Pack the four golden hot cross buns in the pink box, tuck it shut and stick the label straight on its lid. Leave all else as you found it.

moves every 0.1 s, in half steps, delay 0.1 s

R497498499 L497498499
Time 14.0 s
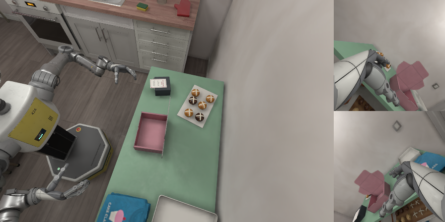C563 R410688265555513583583505444104t509490633i525612635m507613635r489613631e315734187 L442705412537503407407504463104t509510633i525388635m507387635r489387631e321724481

R497496499 L497496499
R497490499e500490500 L498488501e502490499
R498480501e501482502 L498478501e502480499
R498470501e501472502 L497470499e502470499
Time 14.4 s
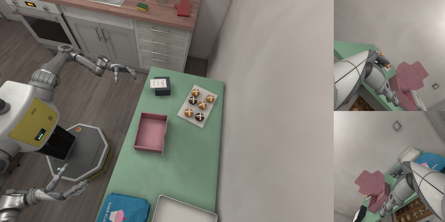C563 R410687265555513583583505444104t509490633i525612635m507613635r489613631e315733187 L443703412537503407407504463104t509510633i525388635m507387635r489387631e321723481

R497462499e500462500 L497462499e502464499
R497452499e503454498 L497454499e503456501
R497444499e507448496 L497444499e504450502
R497448499e505450497 L498446501e504452502
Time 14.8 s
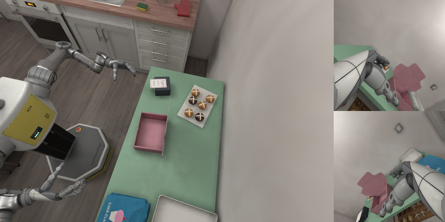C563 R410678265555513583583505444104t509490633i525612635m507613635r489613631e315725187 L442695411537503407407504463104t509510633i525388635m507387635r489387631e321715481

R497454499e502456499 L498452501e503456501
R497458499e501460502 L497458499e502460499
R498460501e499462503 L497460499e502462499
R498458501e500460500 L497458499e502460499
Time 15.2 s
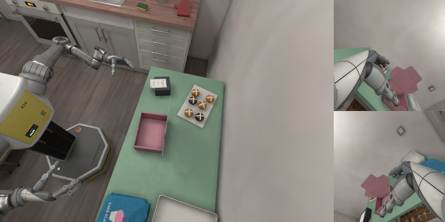C563 R410669265555513583583505444104t509490633i525612635m507613635r489613631e316715186 L442685412537503407407504463104t509510633i525388635m507387635r489387631e321705481

R497454499e502456499 L497454499e503458501
R497456499e500458500 L498456501e503458501
R497460499e498460501 L498458501e502460499
R497462499e498462501 L497460499e502462499
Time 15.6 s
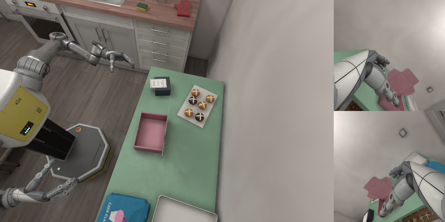C563 R410661265555513583583505444104t509490633i525612635m507613635r489613631e316706186 L442677412537503407407504463104t509510633i525388635m507387635r489387631e321697481

R497460499e500462500 L497460499e502462499
R497456499e503458501 L497456499e503458501
R498458501e501460502 L497458499e502460499
R498456501e501458502 L497456499e502458499
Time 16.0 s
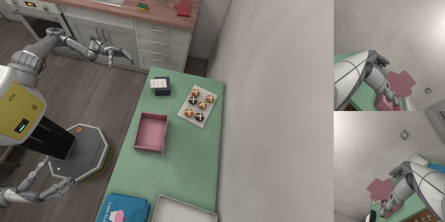C563 R410651265555513583583505444104t509490633i525612635m507613635r489613631e316698186 L442667412537503407407504463104t509510633i525388635m507387635r489387631e321688481

R497454499e498456501 L497454499e502456499
R497454499e500454500 L498452501e503454501
R497456499e500456500 L498454501e503458501
R497458499e500460500 L497458499e502460499
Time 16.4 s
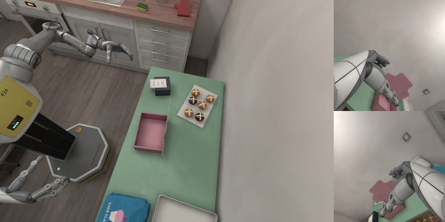C563 R410642265555513583583505444104t509490633i525612635m507613635r489613631e316689186 L443658412537503407407504463104t509510633i525388635m507387635r489387631e321679481

R497458499e500460500 L497458499e502460499
R497456499e501460502 L497456499e502458499
R497456499e500458500 L497456499e502456499
R497456499e500458500 L497456499e502458499
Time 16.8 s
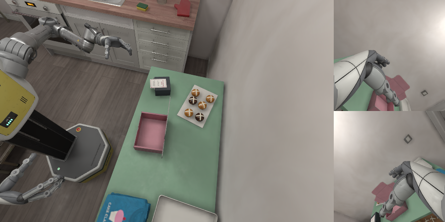C563 R410633265555513583583505444104t509490633i525612635m507613635r489613631e316680186 L443649411537503407407504463104t509510633i525388635m507387635r489387631e321670481

R497462499e497462502 L498462501e501462497
R497470499e493470504 L498470501e498468497
R498482501e495482503 L497480499e499480498
R498490501
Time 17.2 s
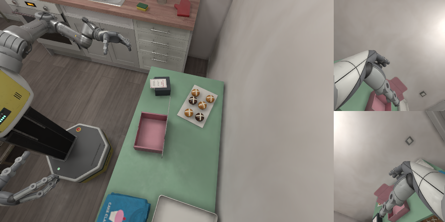C563 R410626265555513583583505444104t509490633i525612635m507613635r489613631e315672187 L443643412537503407407504463104t509510633i525388635m507387635r489387631e321662481

hold
hold
hold
hold
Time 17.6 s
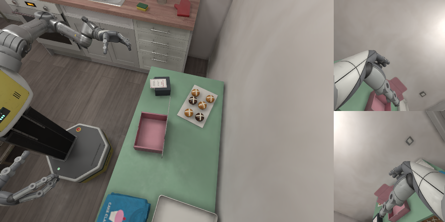C563 R410626265555513583583505444104t509490633i525612635m507613635r489613631e315671187 L443642411537503407407504463104t509510633i525388635m507387635r489387631e321661481

hold
B501505497
B503515490
B507527483
B510538476
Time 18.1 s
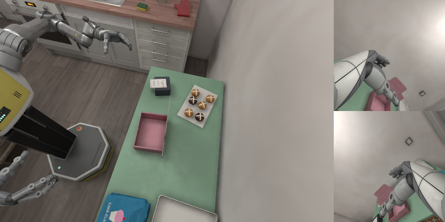C563 R409626265556512582582506443104t509490633i525612635m507613635r489613631e314671189 L445641411535504406406504465104t509510633i525388635m507387635r489387631e323661483

B512547470
B514554465
R497498502 B516560461
B517564458
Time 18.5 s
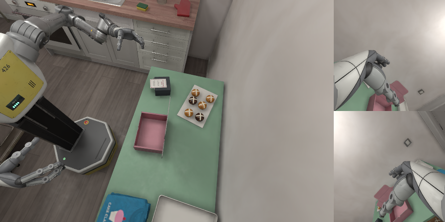C563 R413626276563513576576505436104t509490633i525612635m507613635r489613631e311671206 L461642418527503404404504473104t509510633i525388635m507387635r489387631e344661498

B518566457
B518565458
B517562460
B515556463
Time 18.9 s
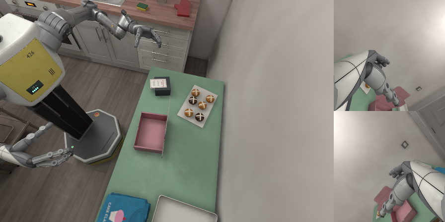C563 R418626289572513568568505427104t509490633i525612635m507613635r489613631e308671231 L484642423514503401401504486104t509510633i525388635m507387635r489387631e377661517

B513550467
B510541473
B507531480
B505520487
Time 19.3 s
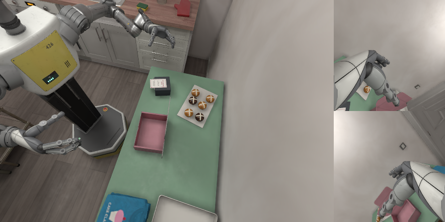C563 R423626297578513561561505421104t509490633i525612635m507613635r489613631e308671251 L501642425505503400400504495104t509510633i525388635m507387635r489387631e404661528

B502509494
hold
hold
hold
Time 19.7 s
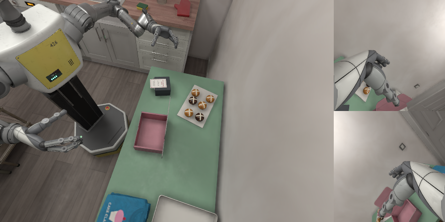C563 R424626298579513560559506420104t509490633i525612635m507613635r489613631e308671256 L503642425504503400400504496104t509510633i525388635m507387635r489387631e411661531

hold
hold
hold
R499502503508498502500
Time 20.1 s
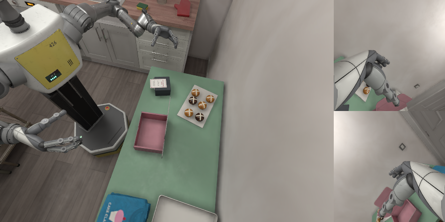C563 R424626298579513560559505420104t509490633i525612635m507613635r489613631e308671256 L503642425504503400400504496104t509510633i525388635m507387635r489387631e411661531

R503506505522494506500e505498497
R510510510537492511500e512494493
R518512515551488517500e520492491
R525518520564486523500e525492488
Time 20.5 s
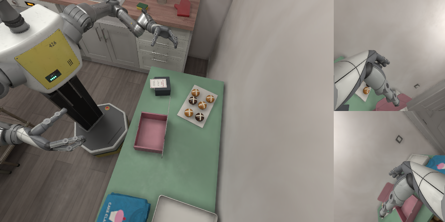C563 R425627300576505565562524425104t509490633i525612635m507613635r489613631e310671255 L503642425504503400400504496104t509510633i525388635m507387635r489387631e411661531

R530522520578488531500e529488486
R533526518590490540500e533488485
R539532515601492548500e535484484
R544538512609496557500e537480483
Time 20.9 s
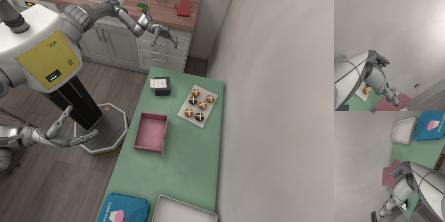C563 R431631304572486568557568454104t509490633i525612635m507613635r489613631e316669253 L503642425504503400400504496104t509510633i525388635m507387635r489387631e411661531

R547546505614500570500e541476483
R550554499618506580500e544474484
R552566493619514590500e544474484
R552574486618520600500e544470484
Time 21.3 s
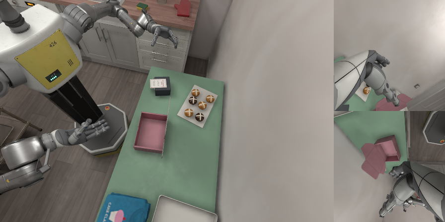C563 R444642304586475545507592538104t509490633i525612635m506613635r489613631e324665249 L503642425504503400400504496104t509510633i525388635m507387635r489387631e411661531

R550582478618526608500e545468486
R545588469613534612500e543468487
R538590462607540614500e539466487
R532588451602544612500e535466489
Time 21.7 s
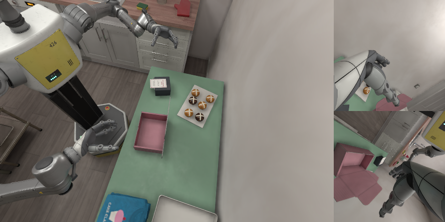C563 R455662298595523522473520594104t509490633i525612635m506613635r489613631e333658247 L503642425504503400400504496104t509510633i525388635m507387635r489387631e411661531

R527584443596548611500e533464490
R524580433592552606500e532464491
R519572424585556599500e526466492
R514564416579558588500e519466493
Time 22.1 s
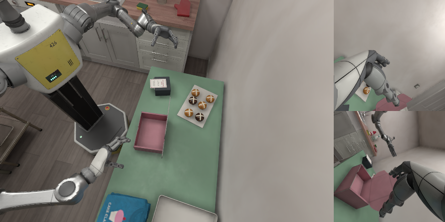C563 R460682285562573529522448583104t509490633i525612635m506613635r489613631e340651244 L503642425504503400400504496104t509510633i525388635m507387635r489387631e411661531

R510554409571558579500e518468494
R507546408562556568500e516470495
R503536410556552557500e514474496
R501528414548548546500e508476498
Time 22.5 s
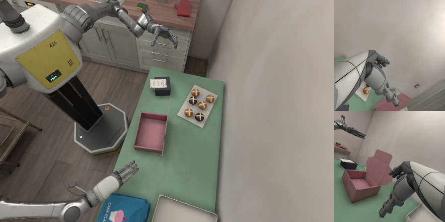C563 R461692270536580548573444539104t509490633i525612635m506613635r489613631e344644243 L503642425504503400400504496104t509510633i525388635m507387635r489387631e411661531

R500520424540542537500e506480499
R498514437530536529500e508484498
R496508454521526520500
R496504472511516512500
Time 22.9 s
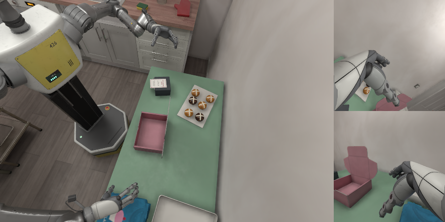C563 R462697252530572563594466495104t509490633i525612635m506613635r489613631e346640243 L503642425504503400400504496104t509510633i525388635m507387635r489387631e411661531

R497500488505508504500
hold
hold
hold
hold
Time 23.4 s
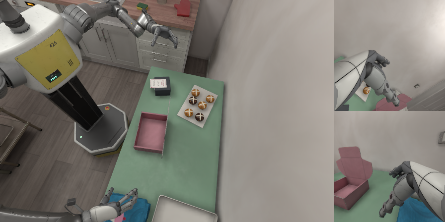C563 R462698249531571564594469488104t509490633i525612635m506613635r489613631e346639243 L503642425504503400400504496104t509510633i525388635m507387635r489387631e411661531

R497498502
R495496503
hold
hold
hold
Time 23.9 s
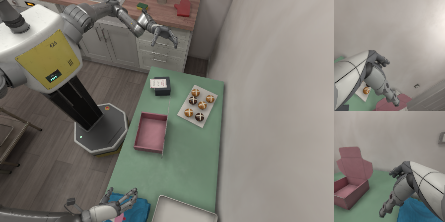C563 R461697250531571564594469488104t509490633i525612635m506613635r489613631e345639242 L503642425504503400400504496104t509510633i525388635m507387635r489387631e411661531

hold
Lr499511501
Lr499545493
Li501500500r500563468
Lr501552444
Lr502522451
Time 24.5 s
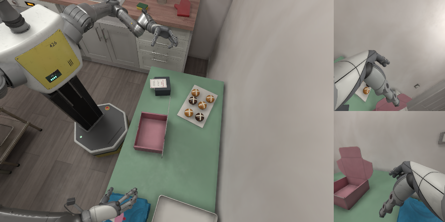C563 R461697250531571564594469488104t509490633i525612635m506613635r489613631e345639242 L503642425504503400400504496104t509510633i525388635m507387635r487434621e411661531

hold
Lr500500492
Lr500500498
L498500501
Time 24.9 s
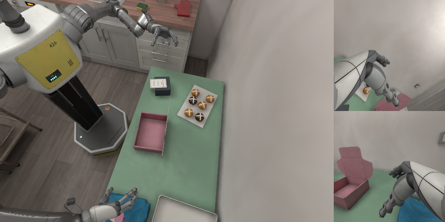C563 R461697250531571564594469489104t509490633i525612635m506613635r489613631e345639242 L503642425504503400400504496104t509510633i526388635m507387635r489457572e411661531

L507506500503498498500
L520516498507496496500
L535530496512494493500e527526482
L546544492518492492500e536536474
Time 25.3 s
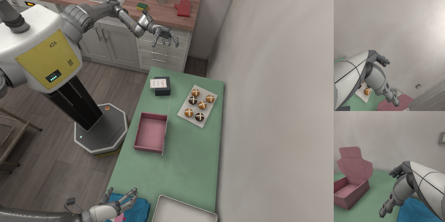C563 R461697250531571564594469488104t509490633i525612635m506613635r489613631e345639242 L504643425505505400400505495104t509510633i526388635m507387635r489457572e412662530

L558556485525492490500e546542468
L567568475531492489500e558546460
L571578466536494491500e566548450
L571586454542498489500e575546443
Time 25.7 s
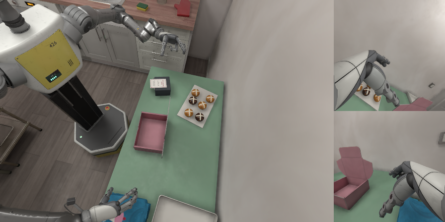C563 R461697250531571564594469488104t509490633i525612635m506613635r489613631e345639242 L518656422511521403401513492104t509510633i526388635m507387635r489457572e421670524

L569592439549504488500e584542433
L565592425553510488500e590536425
L558588416556516486500e594528415
L547582410558522485500e594520411
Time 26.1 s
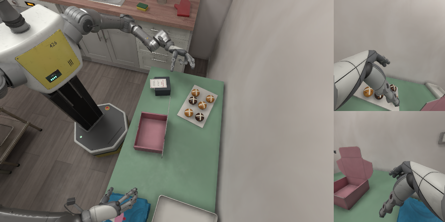C563 R461697250531571563594469488104t509490633i525612635m506613635r489613631e345639242 L533677410511550414403523500104t509510633i526388635m507387635r489457572e438679511

L537572409560526484500e592510407
L530560411560530484500e589498407
L523546415557534483500e584488410
L516534424553534483500e576482412
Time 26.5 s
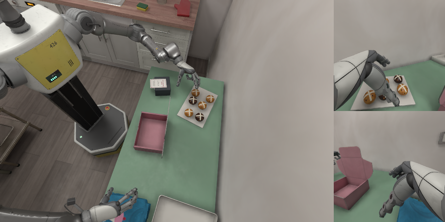C563 R461697250531571564594469488104t509490633i525612635m506613635r489613631e345639242 L541693394506577437407527525104t509510633i526388635m507387635r489457572e456681493

L511524436547532485500e565478421
L508514447540530486500e556476428
L506506459535526489500e546476439
L504502470527520491500e535480452
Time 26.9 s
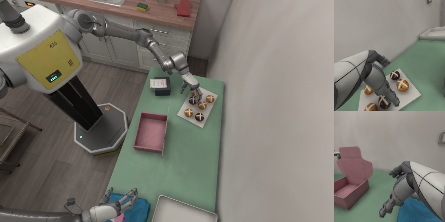C563 R461697249531571564594469488104t509490633i525612635m506613635r489613631e345639242 L545701379503596471422521559104t509510633i526388635m507387635r489457572e470677477

L502498480518514492500e524486465
L499498491509508495500e513494479
L499498498
L499498503500500500500
